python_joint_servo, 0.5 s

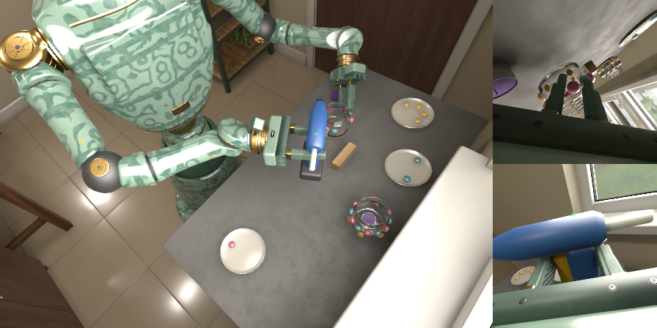R joints 72 5 -94 84 -23 -45 -65, 569 176 1038, 73 69 0, 69 -73 0, 50. L joints -3 27 32 90 -121 90 23, 420 425 843, 64 -58 -50, 69 16 70, 24. Torso joints 342. Base. Camera 852 -113 1625, -50 19 -84, 57 81 -16
right.servo_j([1.262, 0.096, -1.638, 1.466, -0.401, -0.781, -1.131])
right.gripper.move(0.050)
left.servo_j([-0.061, 0.470, 0.555, 1.563, -2.109, 1.577, 0.397])
left.gripper.move(0.024)
torso.move(0.342)
base.move(0.000, 0.000, 0.000)

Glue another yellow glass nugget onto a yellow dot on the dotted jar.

right.servo_j([1.261, 0.097, -1.637, 1.468, -0.401, -0.782, -1.130])
right.gripper.move(0.049)
left.servo_j([-0.071, 0.540, 0.608, 1.586, -2.097, 1.634, 0.350])
